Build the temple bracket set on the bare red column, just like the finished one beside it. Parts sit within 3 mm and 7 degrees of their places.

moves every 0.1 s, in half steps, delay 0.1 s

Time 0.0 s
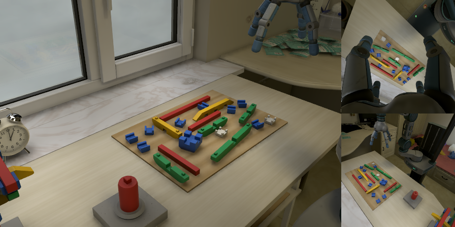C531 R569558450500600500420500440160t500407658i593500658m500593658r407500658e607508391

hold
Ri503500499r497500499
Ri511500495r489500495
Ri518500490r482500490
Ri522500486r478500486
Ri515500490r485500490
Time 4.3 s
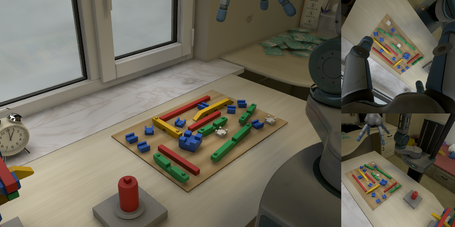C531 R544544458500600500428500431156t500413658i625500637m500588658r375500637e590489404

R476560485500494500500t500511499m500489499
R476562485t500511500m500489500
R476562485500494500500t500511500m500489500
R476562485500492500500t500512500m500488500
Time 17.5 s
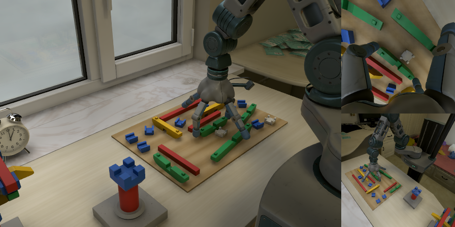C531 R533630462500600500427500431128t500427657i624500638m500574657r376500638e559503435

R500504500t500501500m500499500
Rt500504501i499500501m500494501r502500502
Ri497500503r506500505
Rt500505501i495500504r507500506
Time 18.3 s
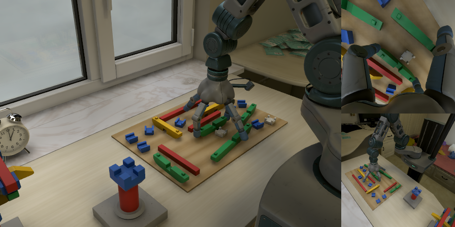C531 R533629462500600500427500431122t500430657i618500643m500571658r386500646e558503435

R473446453
R458446431i501500499r502500501
R449450419i504500497
R446454416
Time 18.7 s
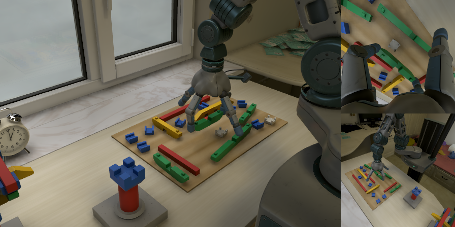C531 R524617449500600501427500431122t500430657i615500646m500571657r389500648e560495422

R447454414i500500499
R447454414i500500499
R446454411i499500501
R445456413i496500503
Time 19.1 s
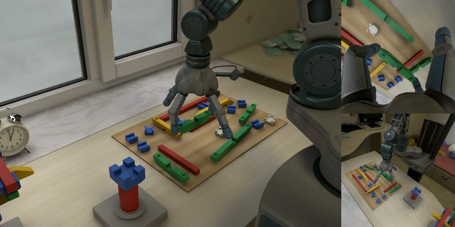C531 R513607431500600501427500431122t500430657i616500645m500571657r389500648e560491410

R447456414
R447454414i498500501
R447454414i498500501
R447454414
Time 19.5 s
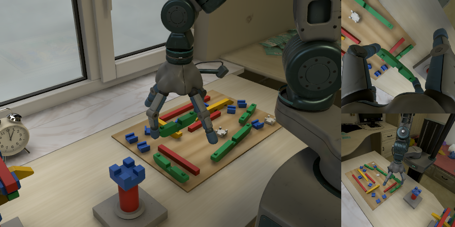C531 R501597412500600501427500432122t500430657i612500647m500571657r389500648e559490403

R445456413
R444460412
R444466412
R444484412
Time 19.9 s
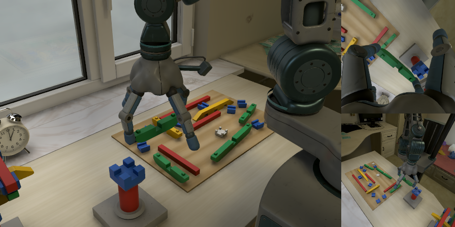C531 R489588393500600501427501432122t500430657i611500648m500571657r389500648e553490396

R447502414497498501500
R455518428
R467528448e453512481
R482528470
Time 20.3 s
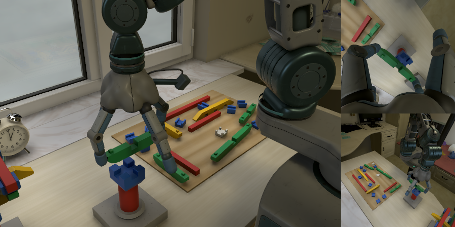C531 R479591377500600500428500431122t500430657i611500648m500571657r389500648e541491390

R493522487
R497512496
hold
hold
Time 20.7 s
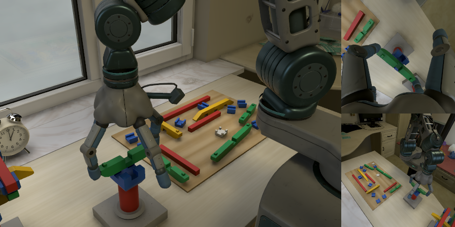C531 R478594376500600500428500431122t500430657i611500648m500571657r389500648e539492390

hold
hold
R500504500
R501508503
R501512503
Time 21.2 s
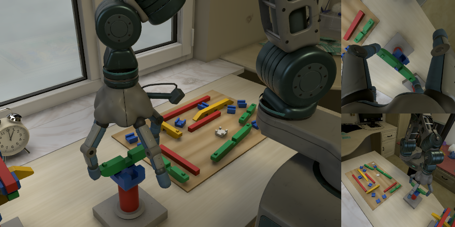C531 R478595376500600500428500431122t500430657i611500648m500571657r389500648e539492390

R499514502
R500516500
R500516500
R500512500
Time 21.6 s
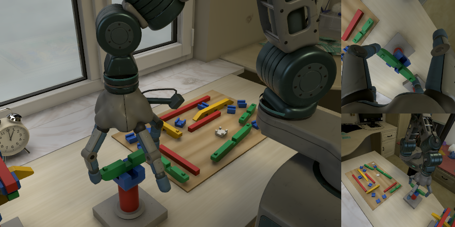C531 R478598376500600500428500431122t500430657i611500648m500571657r389500648e537493389

R500508500
hold
hold
hold
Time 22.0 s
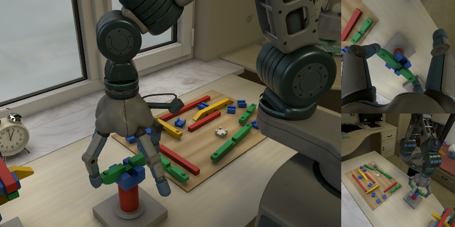C531 R478600376500600500428500431123t500430657i611500648m500571657r389500648e536493389

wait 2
Rt500502500m500497500
Rt500499500m500499500
Rt500498500m500502500
Rt500496500m500504500
Rt500495500m500505500
Ri502500498m500503500r498500498
Ri507500495r493500495
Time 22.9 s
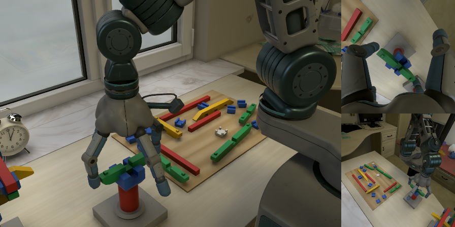C531 R478600376500600500428499431132t500425657i611500648m500575657r389500648e536493389

Ri509500493r491500494
R500494500i509500493r491500493
R500480500i506500495r493500495
R502464513500506500500i504500497
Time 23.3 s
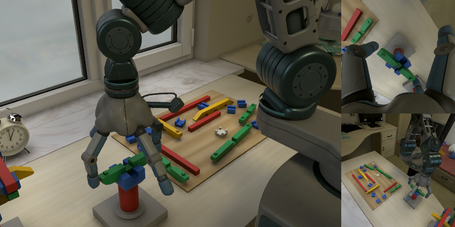C531 R478598376500600500428499431133t500424657i621500641m500576657r378500640e537493389

R509450533500516500500i503500498r498500498
R514452558501526498500
R516468579501532498500i501500499r499500499
R518488588500536500500
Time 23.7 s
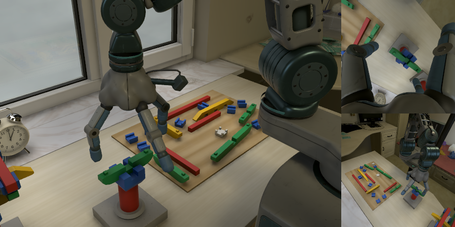C531 R480589387500600500417500444133t500424657i624500638m500576657r377500639e545491394

R519504586500538500500
R517512580500538500500
R516518575501538498500
R514520569500538500500
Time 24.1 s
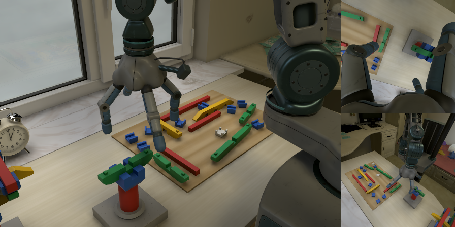C531 R484591405500600500405500470133t500424657i624500638m500576657r376500639e548491399

R514520565500538500500
R514520562502538501500
R513522560502536501500
R512526557500536500500
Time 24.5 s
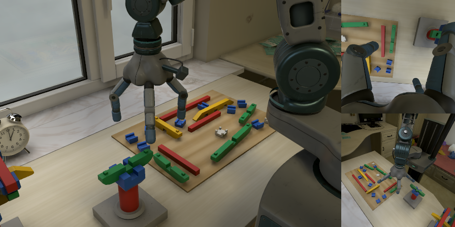C531 R487595418500600500400500498133t500424657i624500638m500576657r376500639e547492404

R510532556500538500500
R511536554500538500500
R511536554500538500500
R512536557502536501500
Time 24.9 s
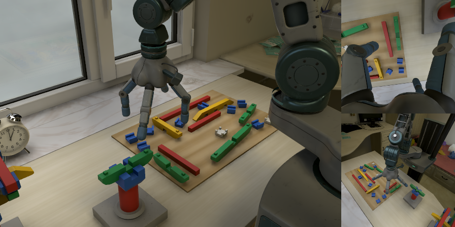C531 R490603430500600499403500526133t500424657i624500638m500576657r376500639e544494409

R513540560502536501500
R514542562500538500500
R514544565500538500500
R514546569500536500500
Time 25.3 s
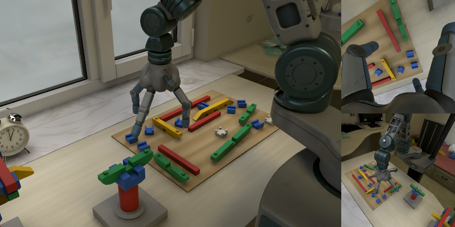C531 R493612444500600499414500552133t500424657i624500638m500576657r376500639e539498417

R516548570500536500500
R515546568502532501500
R511540559502526501500
R507532541502520501500
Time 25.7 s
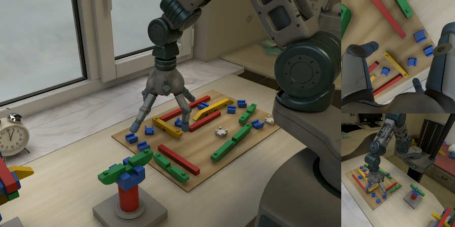C531 R496622458500600499429500570133t500424657i624500638m500576657r376500639e536504427

R505526521500512500500
R502516508500506500500
R501506503
hold
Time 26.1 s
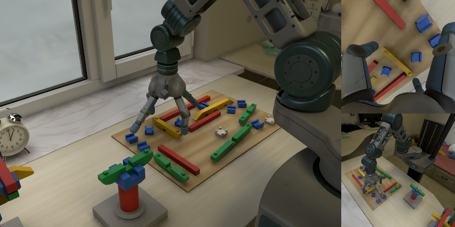C531 R497626461500600499434500575133t500424657i624500638m500576657r376500639e535507430

hold
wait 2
R497506501
R497514501
R497520501500498500500
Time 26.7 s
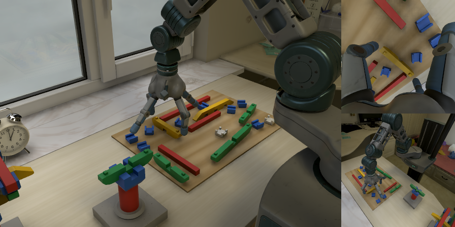C531 R496627461500600499434500575133t500424657i624500638m500576657r376500639e534508431

R497524501t500506500m500494500
R498520499
R500512500t500506500m500494500
Rt500502500m500498500
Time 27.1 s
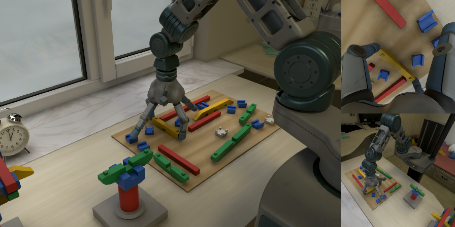C531 R496631461500600499433501574124t500429657i624500638m500572657r376500639e532510432

R500502500t500504501i498500502m500494501r502500501
Ri496500504r504500503
Rt500504501i495500505m500493501r505500505
R500498500t500504500r506500505
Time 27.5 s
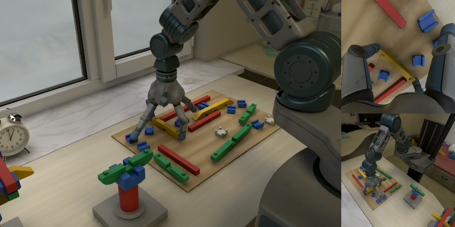C531 R496631461500600500433500574123t500430658i621500641m500571657r380500641e532510432

R500488500i497500503r506500505
R500472496
R495456472r504500503
R490444444
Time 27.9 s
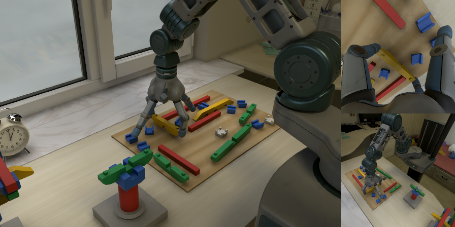C531 R496626459500600499433500574122t500430657i618500644m500571657r385500646e534507429

R483440422
R482440412i499500501r502500501
R480440407500498500500e525464438
R480440407
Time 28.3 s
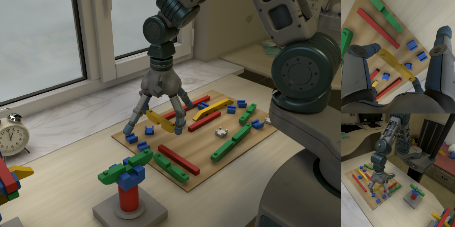C531 R491613441499600500433499574122t500430657i617500644m500571657r388500648e538498415

R484440409
R482440408498498499500
R480440407
R480440407
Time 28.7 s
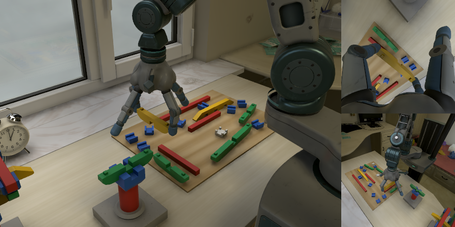C531 R488600421499600500432499573122t500430657i617500644m500571657r388500648e544492403

R479440409498498499500
R480442407
R480450404
R479462402
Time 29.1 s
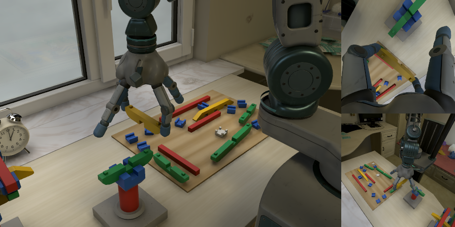C531 R483587401499600500431500573122t500430657i617500644m500571657r388500648e548490395

R478482399498498499500
R479500402
R482518417
R488528439
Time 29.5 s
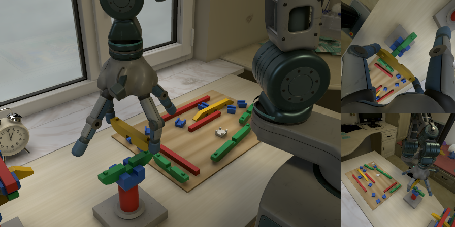C531 R479587380500600500431500572122t500430657i617500644m500571657r388500648e544490388

R494528465
R497522485
R500512496
R500504500
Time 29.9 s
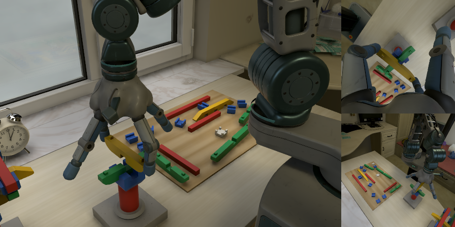C531 R478591375500600499431500572122t500430657i617500644m500571657r388500648e540490385

hold
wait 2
R499504502
R499510502
R499514502
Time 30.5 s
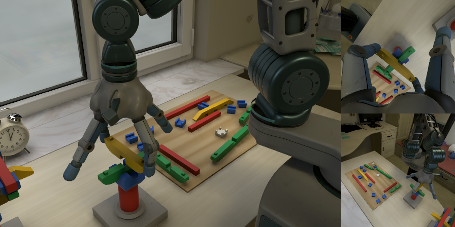C531 R478592376500600499431500572122t500430657i617500644m500571657r388500648e539490385

R502516501
R502518501
R500518500
R500518500
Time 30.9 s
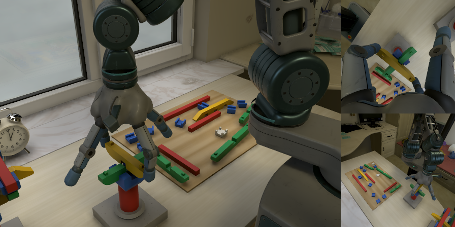C531 R478596376500600499431500572122t500430657i617500644m500571657r388500648e537491385

R500518500
R500514500
R500510500
hold
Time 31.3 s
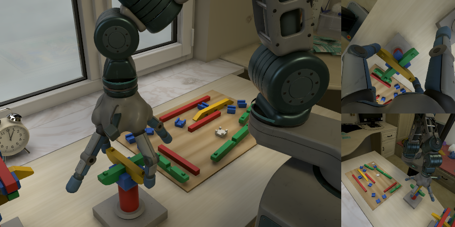C531 R477599376500600499431500572122t500430657i617500644m500571657r388500648e535491385

R500502500
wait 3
Rt500502500m500497500
Rt500501500m500499500
Rt500498500m500502500
Rt500496500m500504500
Rt500495500m500504500
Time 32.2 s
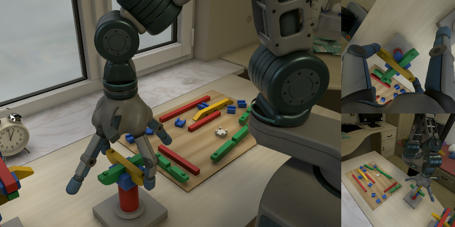C531 R477600376500600499431500572125t500428657i617500644m500572657r388500648e535491385

Ri501500499r498500499
Ri504500496r493500495
Ri506500495r491500493
R500492500r491500493
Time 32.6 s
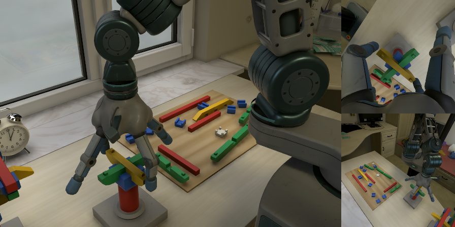C531 R477600376500600499431500572132t500424657i619500643m500576657r384500645e535491385

R500482500i504500497r494500495
R501466503t500512500m500488500r496500496
R501448507i502500498
R501446519t500512500m500488500
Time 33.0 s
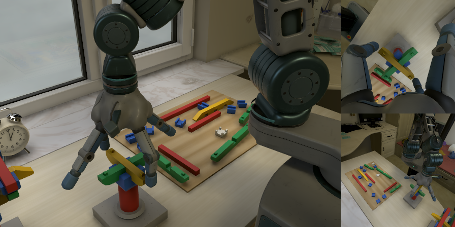C531 R477594376500600499431500572121t500430657i623500639m500570658r377500639e539490386

R502456538501502498500t500512500m500488500
R501470556501504498500t500512500m500488500
R502482563500506500500t500512500m500488500
R504492564500506500500t500512500m500488500
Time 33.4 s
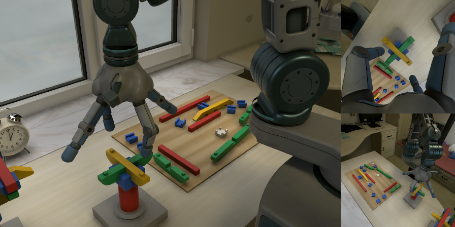C531 R478586383500600499432500573095t500444657i624500638m500558658r376500638e543490388

R503500565500508500500t500512500m500488500
R503510565500508500500t500512500m500488500
R504518564502508501500t500512500m500488500
R503528557502508501500t500512500m500488500
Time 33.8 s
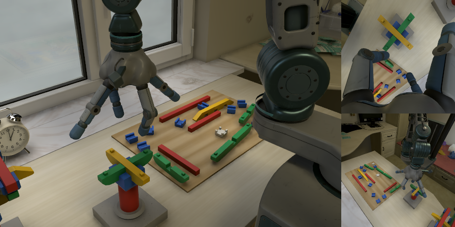C531 R479587399500600499436501577063t500460657i624500638m500542658r376500638e544490394

R503538549501508498500t500511500m500488500
R502546547501508498500t500505500m500489500
R502546547502508501500t500504500m500494500
R503546545502508501500t500502499m500497499
